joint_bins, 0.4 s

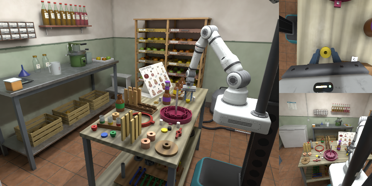R joints 33 39 124 24 29 24, 402 -172 34, -5 27 -96, 98 17 0, 37. Torso joints 518. Base. Camera 135 1318 647, 42 -84 -35, -90 -45 0

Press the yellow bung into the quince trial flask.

128 124 128 125 132 131 66 128 128 128 128
